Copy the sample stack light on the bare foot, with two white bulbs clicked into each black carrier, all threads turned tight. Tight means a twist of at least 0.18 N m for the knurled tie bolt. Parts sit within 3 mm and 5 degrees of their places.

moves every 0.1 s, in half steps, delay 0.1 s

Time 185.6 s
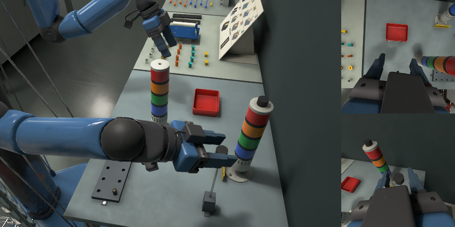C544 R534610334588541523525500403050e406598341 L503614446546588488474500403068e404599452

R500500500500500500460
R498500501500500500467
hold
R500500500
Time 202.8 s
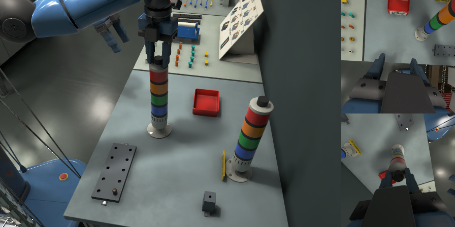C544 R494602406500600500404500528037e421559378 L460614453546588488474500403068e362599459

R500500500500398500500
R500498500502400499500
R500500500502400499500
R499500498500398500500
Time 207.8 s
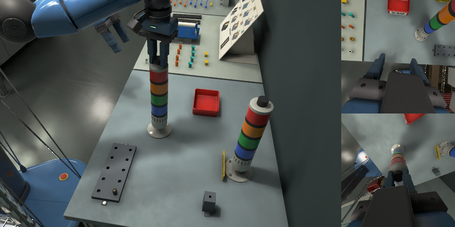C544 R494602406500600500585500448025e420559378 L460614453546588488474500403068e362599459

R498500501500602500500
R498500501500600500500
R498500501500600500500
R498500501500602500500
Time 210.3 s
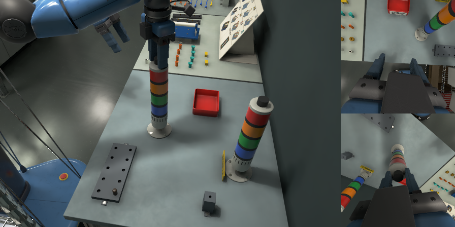C544 R494602407500600500445500584037e420559378 L460614453546588488474500403068e362599459

R501500498500436500500
R502500499500408500500
R500500500500400500500
R498500501500398500500
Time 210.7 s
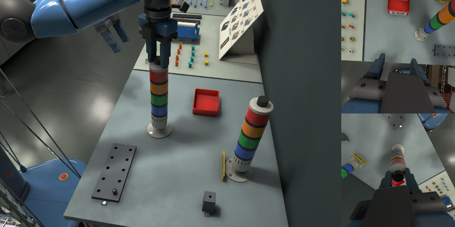C544 R494602406500600500416500554037e420559378 L460614453546588488474500403068e362599459

R498498501500398500500
R500498500500398500500
R500500500500400500500
R500500500500400500500
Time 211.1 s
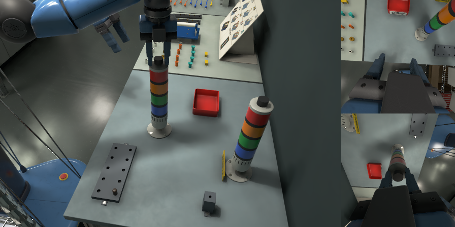C544 R494602406500600500402500478037e420559378 L460614453546588488474500403068e362599459

R500500500500398500500
R500498500500398500500
R500498500500400500500
R498500501500400500500
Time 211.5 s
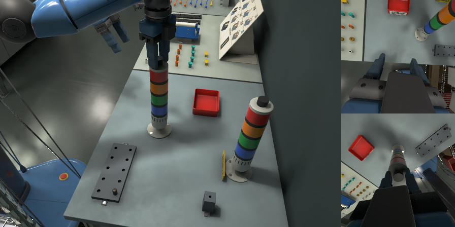C544 R494602406500600500446500416037e420559378 L460614453546588488474500403068e362599459

R498500499500398500500
R499500498500398500500
R500500500500400500500
R500498500500400500500
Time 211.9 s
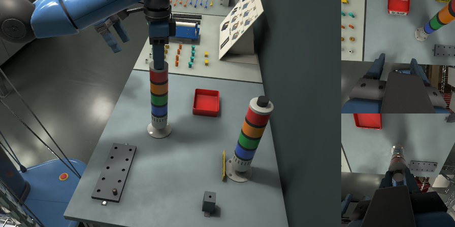C544 R494602406500600500521500402037e420559378 L460614453546588488474500403068e362599459

R500498500500398500500
R500500500500398500500
R500500500500400500500
R500498500500400500500
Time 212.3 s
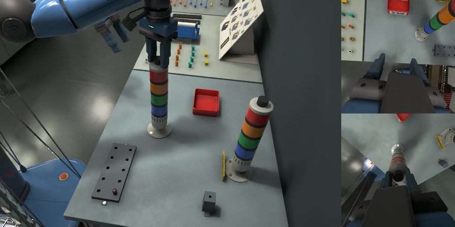C544 R494602406500600500584500445037e420559378 L460614453546588488474500403068e362599459

R500498500500398500500
R498500501499398498500
R498500501499398498500
R500500500500400500500
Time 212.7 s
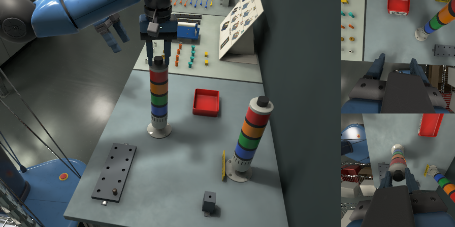C544 R494602406500600500598500520037e420559378 L460614453546588488474500403068e362599459

R500498500500400500500
R499500498500398500500
R499500498500398500500
R500500500500400500500
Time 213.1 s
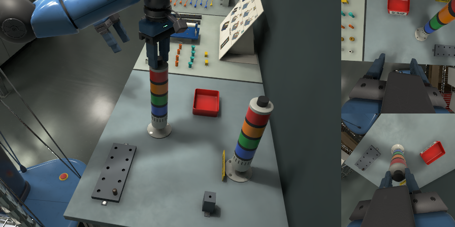C544 R494602406500600500556500583037e420559378 L460614453546588488474500403068e362599459

R500498500500400500500
R498498501500422500500
R498500501500464500500
hold
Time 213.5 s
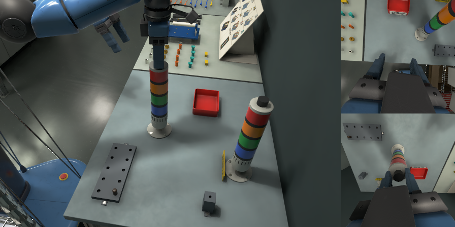C544 R494602406500600500488500599037e421559378 L460614453546588488474500403068e362599459

R500500500
R500498500500500500500
hold
hold
R500500500500500500463
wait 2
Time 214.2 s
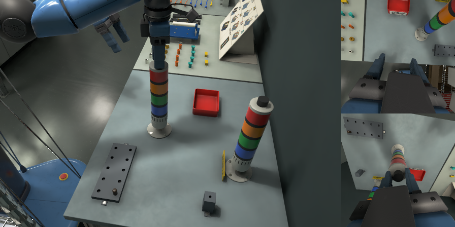C544 R494602406500600500484500599037e421559378 L460614453546588488474500403068e362599459

hold
hold
hold
R500500500502524499500
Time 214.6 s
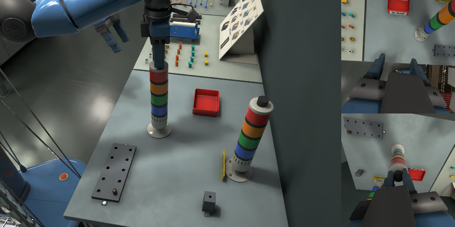C544 R494602406500600500484500599025e421559378 L460614453546588488474500403068e362599459

R500500500500564500500
R500500500500592500500
R500500500500600500500
R500498500500602500500
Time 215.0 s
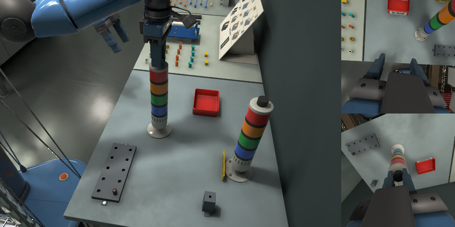C544 R494602406500600500536500593025e421559378 L460614453546588488474500403068e362599459

R500498500500602500500
R500498500500602500500
R500498500500600500500
R499498498500600500500
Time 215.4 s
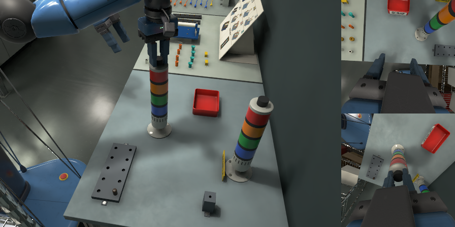C544 R494602406500600500591500541025e421559378 L460614453546588488474500403068e362599459

R499498498500602500500
R499498498500602500500
R498498501500602500500
R498498501500602500500
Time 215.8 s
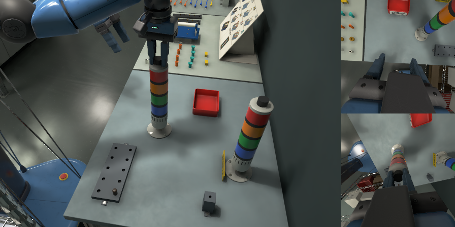C544 R494602406500600500594500465025e420559378 L460614453546588488474500403068e362599459

R498498501500600500500
R498498499500600500500
R498498499500602500500
R498498499500602500500
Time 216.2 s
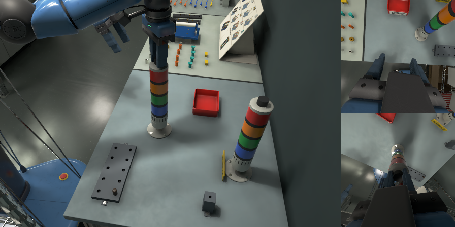C544 R494602406500600500542500409025e420559378 L460614453546588488474500403068e362599459

R498498501500600500500
R498498501500602500500
R498498501500602500500
R498498501500602500500
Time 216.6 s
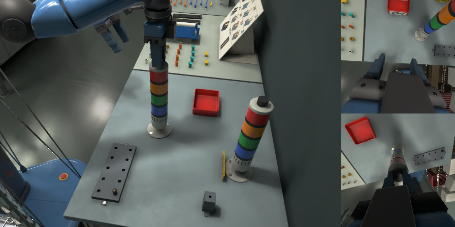C544 R494602406500600500466500406025e420559378 L460614453546588488474500403068e362599459

R498498501500600500500
R498498501500600500500
R498498501502602499500
R498498501502602499500
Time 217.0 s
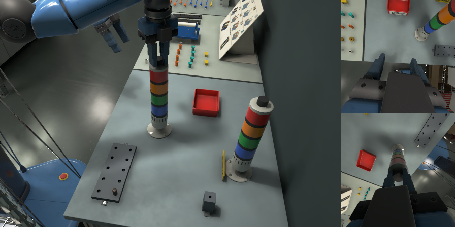C544 R494602406500600500410500457025e420559378 L460614453546588488474500403068e362599459

R498498501500602500500
R498498501500602500500
R498498501502600499500
R498498501502600499500
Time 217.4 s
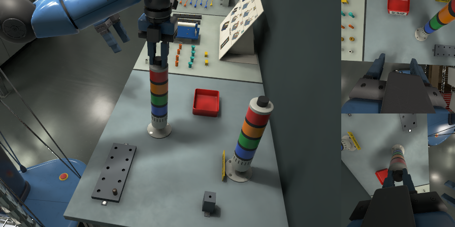C544 R494602406500600500406500534025e420559378 L460614453546588488474500403068e362599459

R498498501500602500500
R498498501500578500500
R500498500500536500500
hold
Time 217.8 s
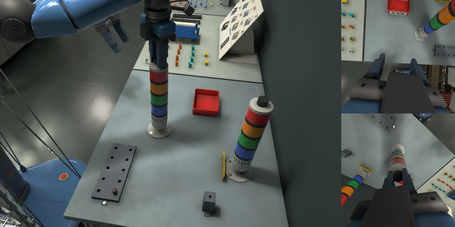C544 R494602406500600500444500583025e420559378 L460614453546588488474500403068e362599459

hold
hold
R500498500500500500512
hold
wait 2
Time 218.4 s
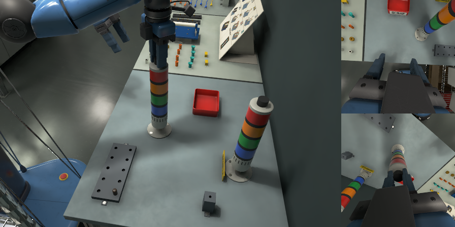C544 R494602406500600500445500584025e420559378 L460614453546588488474500403068e362599459

R498498501
hold
R498500501500476500500
R499500498500436500500
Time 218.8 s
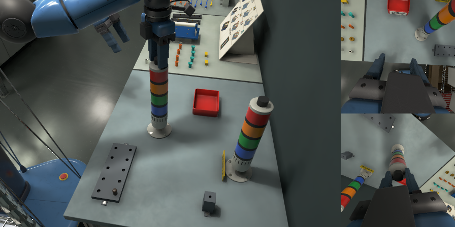C544 R494602407500600500443500582037e420559378 L460614453546588488474500403068e362599459

R499500498500408500500
R500500500500400500500
R500500500500400500500
R500498500500398500500
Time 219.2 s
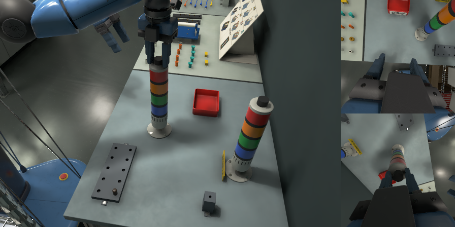C544 R494602406500600500404500527037e420559378 L460614453546588488474500403068e362599459

R500498500500398500500
R500498500500400500500
R498500501500400500500
R498500501500398500500
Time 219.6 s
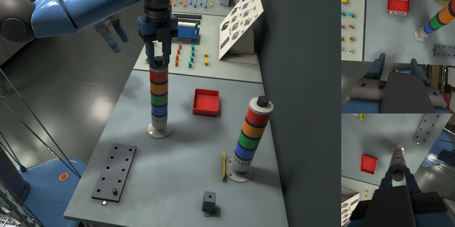C544 R494602406500600500412500452037e420559378 L460614453546588488474500403068e362599459

R500500500500398500500
R500498500500400500500
R500498500500400500500
R500500500500398500500
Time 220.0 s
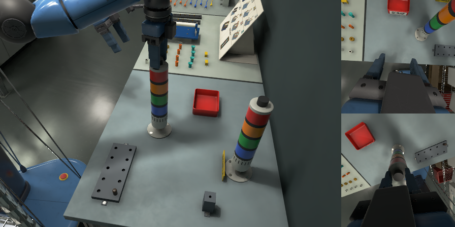C544 R494602406500600500472500404037e420559378 L460614453546588488474500403068e362599459

R499500498500398500500
R499500498500400500500
R500500500500398500500
R498498501500398500500
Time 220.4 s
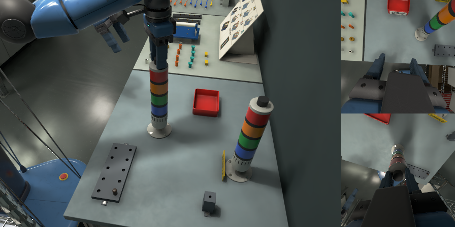C544 R494602406500600500548500412037e420559378 L460614453546588488474500403068e362599459

R498498501500400500500
R500500500500400500500
R500500500499398498500
R500500500499398498500
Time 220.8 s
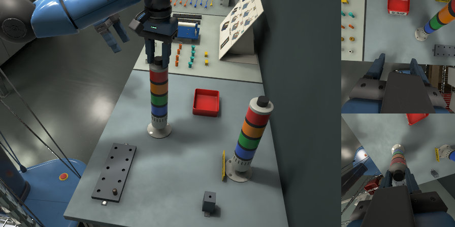C544 R494602406500600500596500471037e421559378 L460614453546588488474500403068e362599459

R500500500500400500500
R500498500500400500500
R500498500500398500500
R498500501500398500500
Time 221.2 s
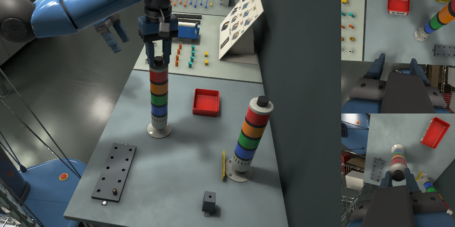C544 R494602406500600500588500547037e421559378 L460614453546588488474500403068e362599459

R498500501500400500500
R500500500499400498500
R500498500499398498500
R500500500500398500500
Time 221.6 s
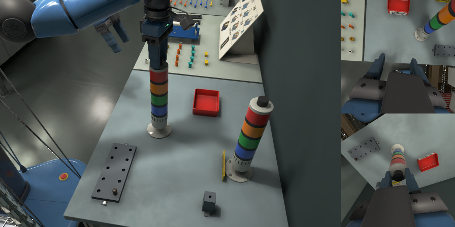C544 R494602406500600500530500595037e420559378 L460614453546588488474500403068e362599459

R500500500500422500500
R499498498500464500500
hold
hold
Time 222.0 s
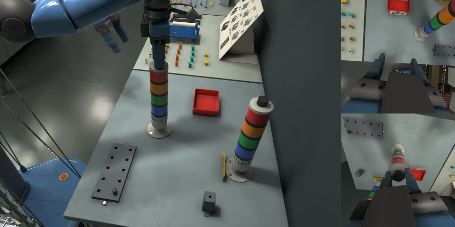C544 R494602406500600500484500599037e420559378 L460614453546588488474500403068e362599459

hold
R500500500500500500463
hold
hold
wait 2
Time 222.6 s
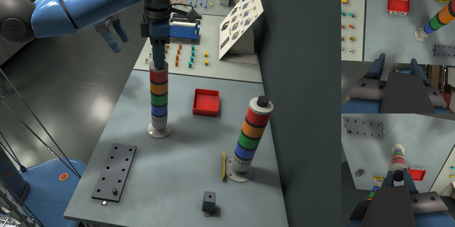C544 R494602406500600500484500599025e420559378 L460614453546588488474500403068e362599459

hold
R500500500500524500500
R498500501500566500500
R500500500500592500500
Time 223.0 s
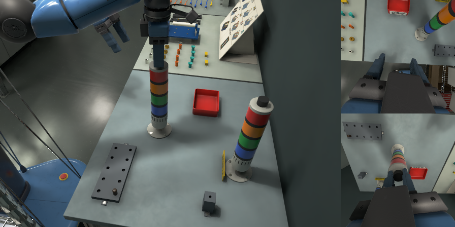C544 R494602406500600500499500600025e420559378 L460614453546588488474500403068e362599459

R500500500500600500500
R500498500500602500500
R500498500500600500500
R500498500500600500500
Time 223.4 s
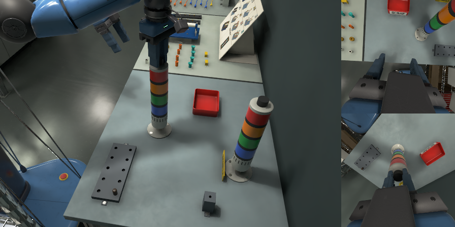C544 R494602406500600500569500572025e420559378 L460614453546588488474500403068e362599459

R500498500500602500500
R498498501500602500500
R498498501500600500500
R498498501500602500500
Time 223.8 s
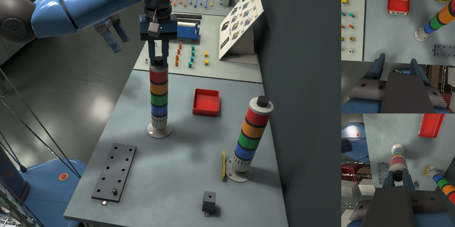C544 R494602406500600500600500503025e420559378 L460614453546588488474500403068e362599459

R498498501500602500500
R498498499500602500500
R498498499500602500500
R498498501500600500500
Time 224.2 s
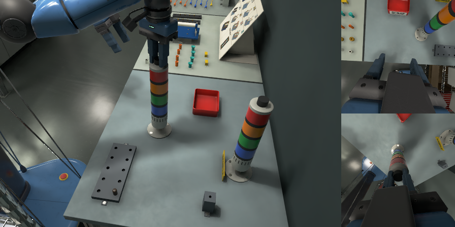C544 R494602406500600500573500432025e420559378 L460614453546588488474500403068e362599459

R498498501500600500500
R498498501500602500500
R498498501500602500500
R498498501500602500500
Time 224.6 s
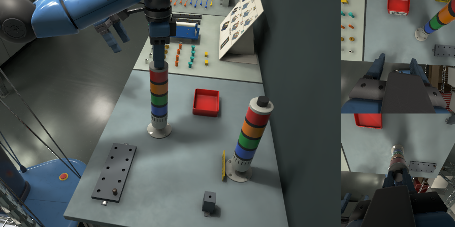C544 R494602406500600500504500400025e420559378 L460614453546588488474500403068e362599459

R498498501500602500500
R498498501500602500500
R498498501500600500500
R498498501500600500500
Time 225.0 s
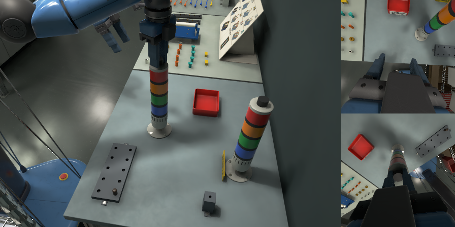C544 R494602406500600500432500427025e420559378 L460614453546588488474500403068e362599459

R498498501500602500500
R498498501500602500500
R498498501500600500500
R498498501500600500500
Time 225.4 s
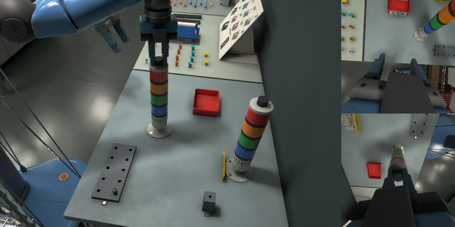C544 R494602406500600500400500496025e420559378 L460614453546588488474500403068e362599459

R498498501500602500500
R498498501500602500500
R498498501500602500500
R498498501500578500500
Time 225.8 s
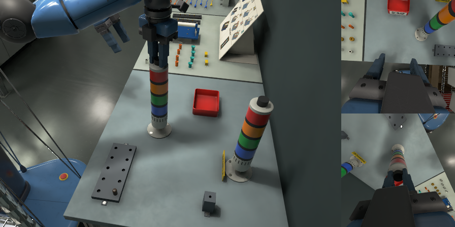C544 R494602406500600500426500567025e420559378 L460614453546588488474500403068e362599459

R498498501500536500500
hold
hold
R500498500500500500500
hold
